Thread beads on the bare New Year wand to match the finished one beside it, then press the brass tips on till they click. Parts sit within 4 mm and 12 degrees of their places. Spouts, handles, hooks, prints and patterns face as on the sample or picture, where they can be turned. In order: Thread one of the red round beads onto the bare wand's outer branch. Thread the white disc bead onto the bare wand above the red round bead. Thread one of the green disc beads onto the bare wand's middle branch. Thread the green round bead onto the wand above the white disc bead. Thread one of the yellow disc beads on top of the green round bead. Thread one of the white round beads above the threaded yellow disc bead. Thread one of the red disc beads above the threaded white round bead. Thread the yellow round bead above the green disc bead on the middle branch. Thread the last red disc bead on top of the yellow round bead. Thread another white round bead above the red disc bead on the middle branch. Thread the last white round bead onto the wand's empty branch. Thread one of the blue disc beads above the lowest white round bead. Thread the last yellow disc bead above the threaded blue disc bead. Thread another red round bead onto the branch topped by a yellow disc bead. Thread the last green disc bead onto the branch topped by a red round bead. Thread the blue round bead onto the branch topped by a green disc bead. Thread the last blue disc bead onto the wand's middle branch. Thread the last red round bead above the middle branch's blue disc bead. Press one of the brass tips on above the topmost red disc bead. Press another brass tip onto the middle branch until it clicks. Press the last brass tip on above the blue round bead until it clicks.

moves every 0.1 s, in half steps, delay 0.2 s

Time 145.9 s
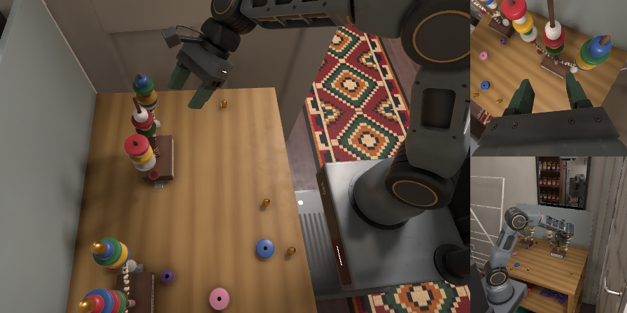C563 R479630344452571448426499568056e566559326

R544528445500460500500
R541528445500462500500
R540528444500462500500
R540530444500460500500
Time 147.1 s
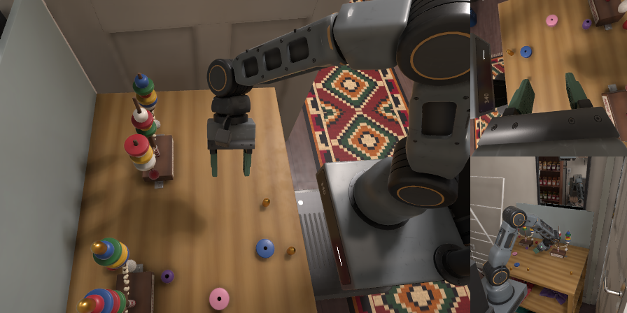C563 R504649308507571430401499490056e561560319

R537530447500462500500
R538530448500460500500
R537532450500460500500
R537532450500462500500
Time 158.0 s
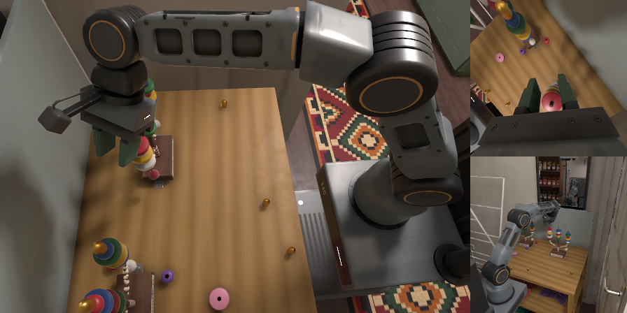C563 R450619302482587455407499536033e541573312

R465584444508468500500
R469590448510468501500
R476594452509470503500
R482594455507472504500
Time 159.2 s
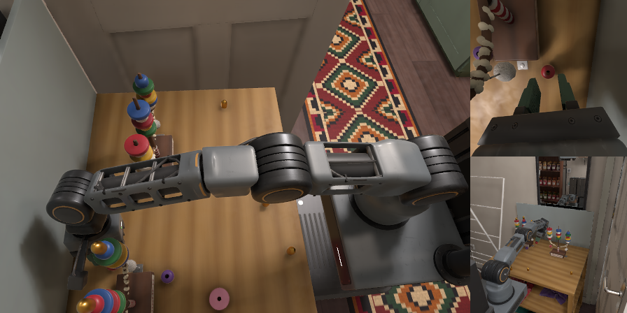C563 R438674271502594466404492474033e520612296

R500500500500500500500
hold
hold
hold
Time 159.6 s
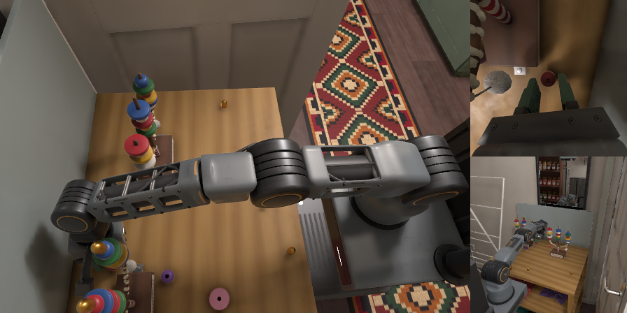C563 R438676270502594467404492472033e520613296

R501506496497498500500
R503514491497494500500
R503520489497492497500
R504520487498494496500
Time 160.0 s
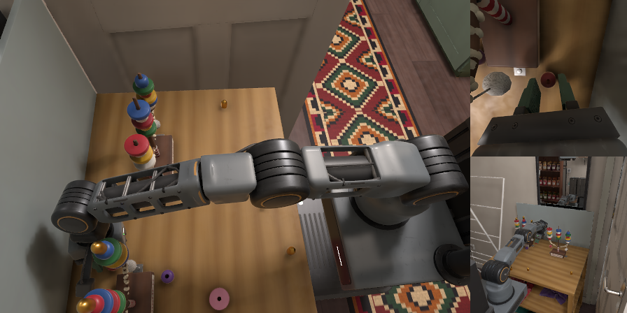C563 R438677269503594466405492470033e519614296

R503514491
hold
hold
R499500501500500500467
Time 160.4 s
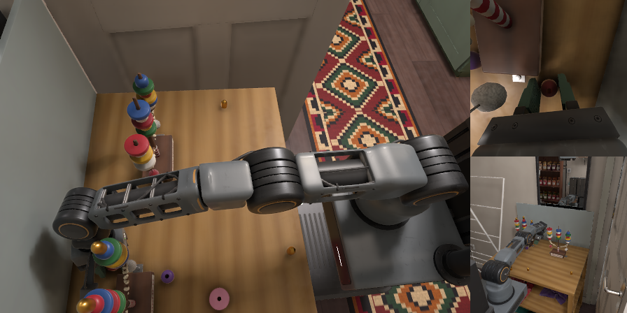C563 R438680267505594465406493467033e519619295

hold
hold
hold
hold
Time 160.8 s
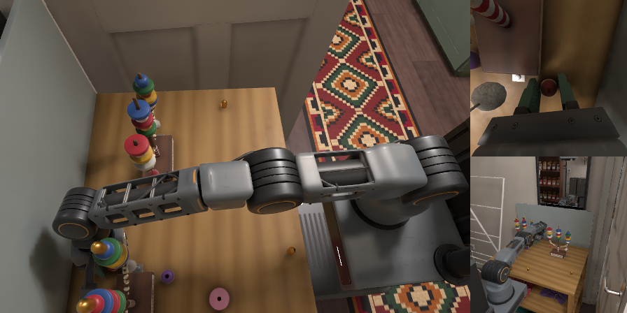C563 R438680268505594465406493467031e519619295

hold
hold
hold
R499486510501506499500
R498466523501514499500
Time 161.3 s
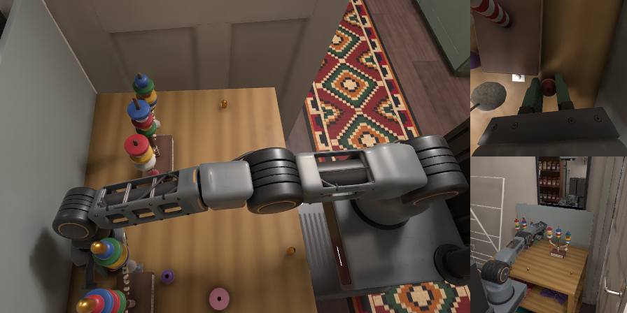C563 R438680268505594465406493467024e519619295

R494440541501524499500
R493422551501530499500
R493412557501534499500
R494408558503536497500
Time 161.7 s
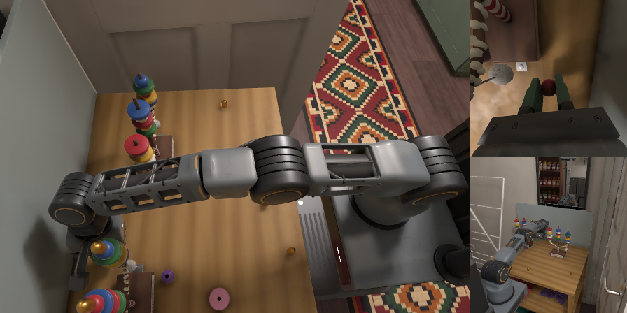C563 R437669275501594465402494482024e520609299

R496408560501536496500
R499410559500536497500
R503410558500536500500
R506410558500536500500
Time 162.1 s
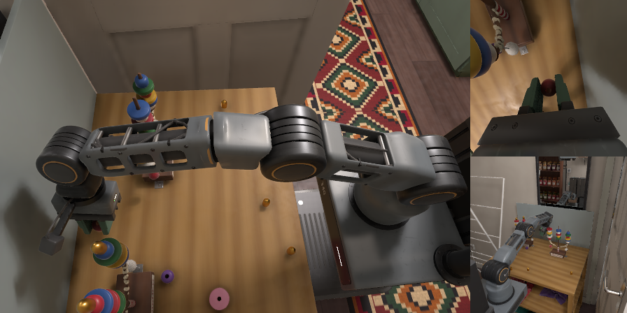C563 R436650287494594467400496508024e524597304

R510410559500536500500
R513414559500536500500
R517414563501538501500
R521420565501538501500
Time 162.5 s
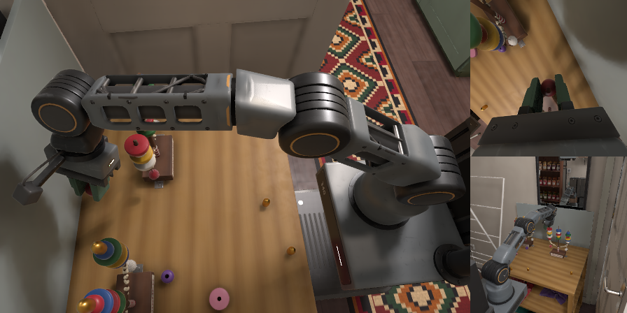C563 R438631300485594469406496534024e531585309

R527428567500536500500
R534436571500536500500
R541448575501536501500
R549456579501536501500
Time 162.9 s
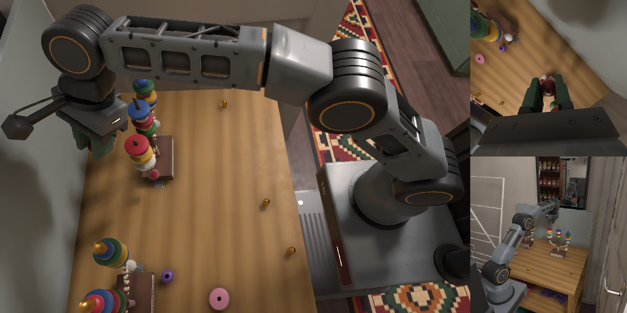C563 R444616314477594475419495558024e539575314

R554472585501536501500
R554486585501534501500
R544496570501526501500
R531502546501516501500
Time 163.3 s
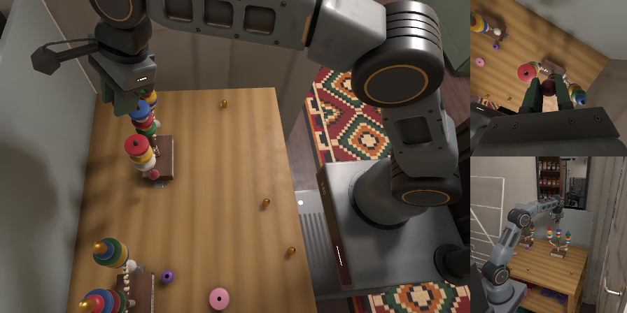C563 R455609331470594482437494577024e552565317

R515506522501508499500
R504502507
hold
hold
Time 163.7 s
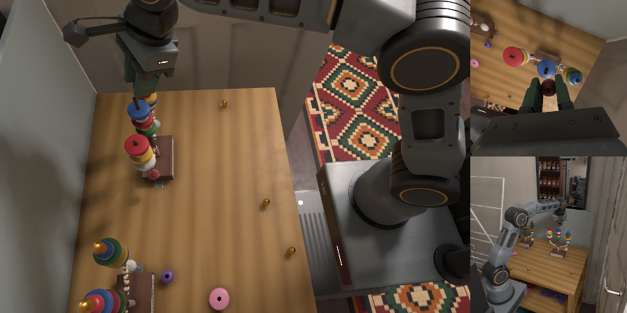C563 R459609337468594486443493582024e556562318

hold
R490500490494500497500
R481502482491500495500
R481506482491500495500
R490510488
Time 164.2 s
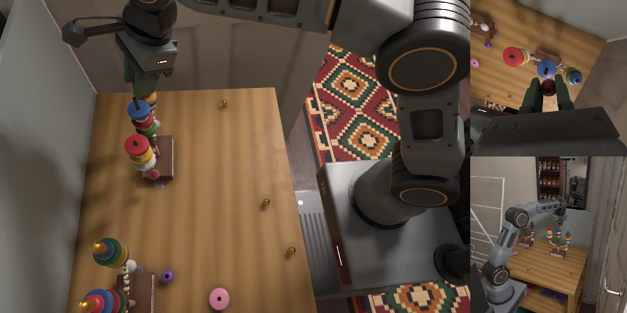C563 R458609336470594483443496582024e553564319

R496514493497500500500
R497522497499500499500
R499530501
R500536500
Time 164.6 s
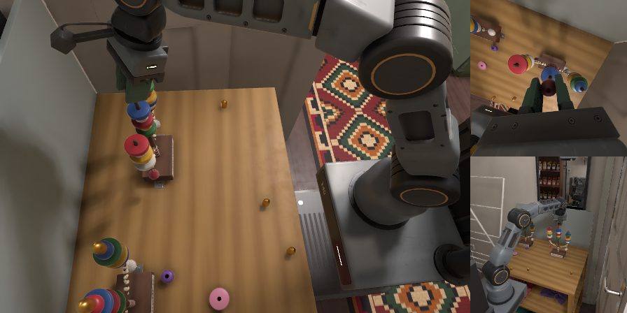C563 R456612334471594480443500582024e551566319

R501536501
R501530501501500499512
R501518501
hold
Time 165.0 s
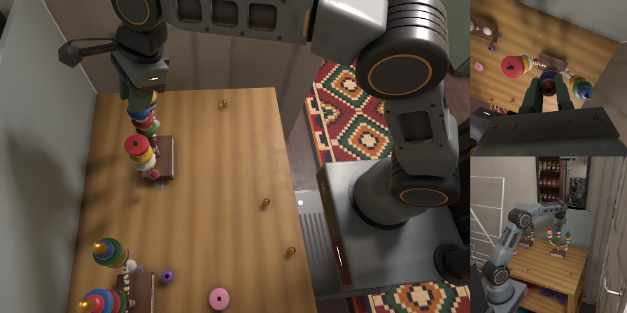C563 R456619334472594480443500582024e551566319

hold
hold
hold
hold
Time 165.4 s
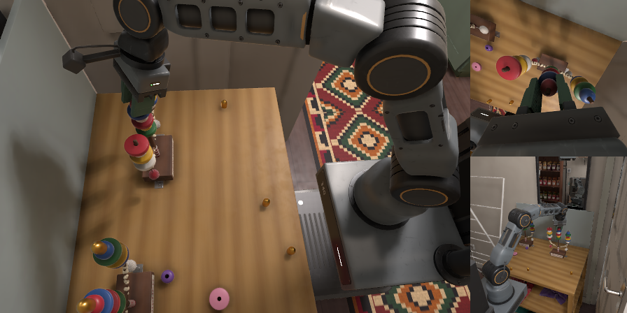C563 R456621334472594480443500582036e551566319

hold
R516498510
R533498520499498501500
R556498528499490504500
R571502527497482503494
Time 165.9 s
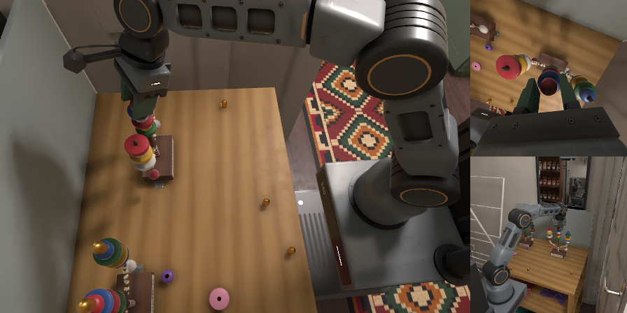C563 R458620335472594480443500582036e553564319

R580510512496474504500
R576518495494468506500
R569524480494464506500
R561528467493464504500
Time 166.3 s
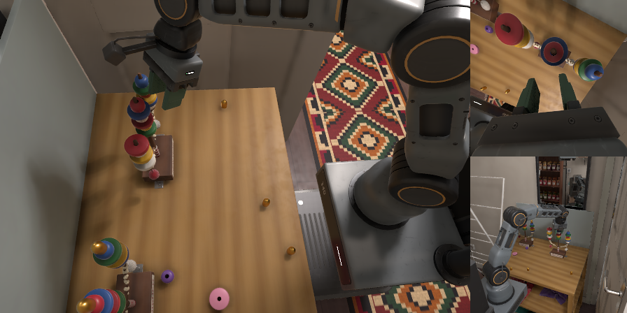C563 R473622339472592474432500573036e564558319

R558530459492464503500
R557532452492464503500
R557532449492462503500
R554532449492464503500
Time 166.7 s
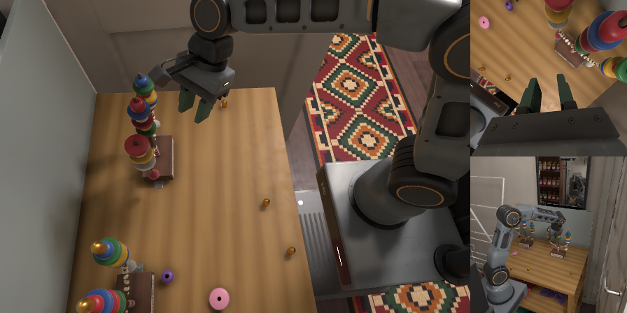C563 R485628332477590463415500553030e571555317

R553532448492464503500
R551532449493464502500
R550532448493464502500
R550532448492462500500
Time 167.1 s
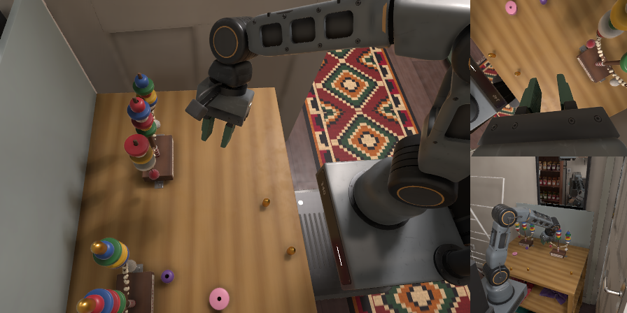C563 R497634321485587453404500529030e575554314

R548532449492464500500
R548532449492464500500
R550532448490464499500
R550532448490464499500
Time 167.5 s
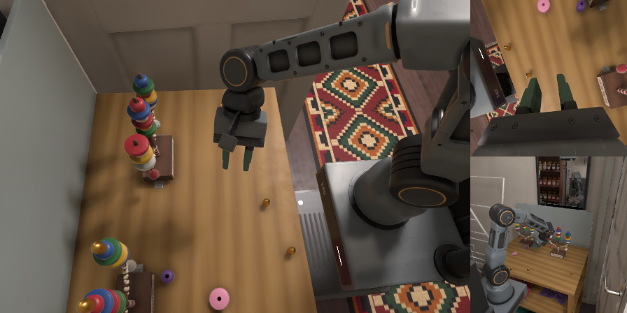C563 R507641310498584446400500503030e575553313

R551534449491464497500
R551532449491464497500
R550532451491464497500
R548534449491464497500
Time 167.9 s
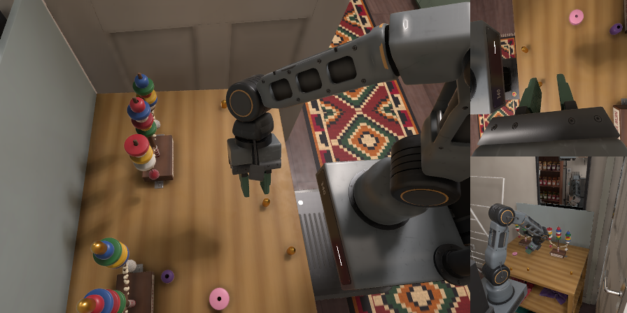C563 R517648298514580442403500476030e573554311

R550534451493464496500
R550536451493464496500
R548536452493464496500
R548538452493464493500
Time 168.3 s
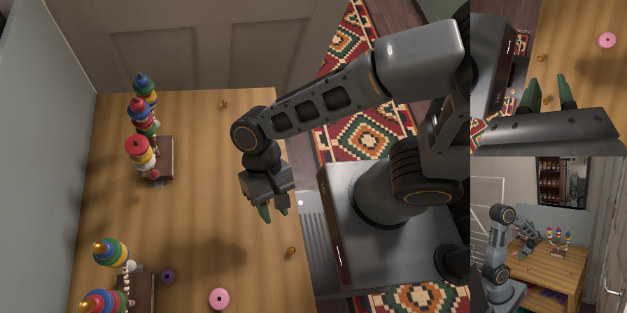C563 R528655288531577444412500452030e569555308

R548542452493464493500
R546544455494466494500
R536544465496474496500
R521538481497486497500
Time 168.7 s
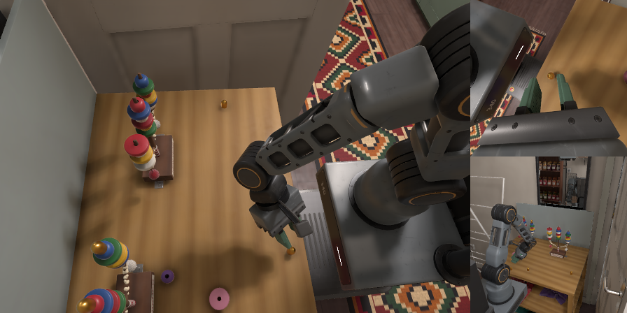C563 R538664277548572450428500430030e561559303

R510524493499494499500
hold
hold
hold
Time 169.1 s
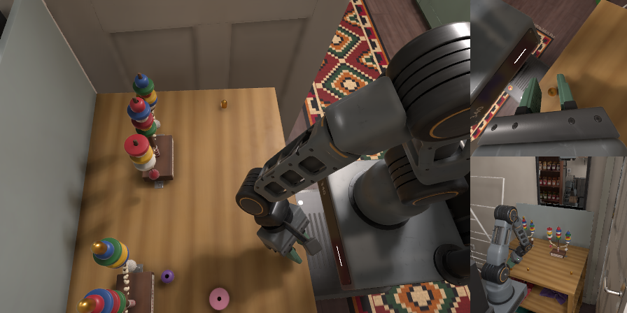C563 R542671273554571454436500423030e556561301

hold
R497512500
R496526499
R496532499
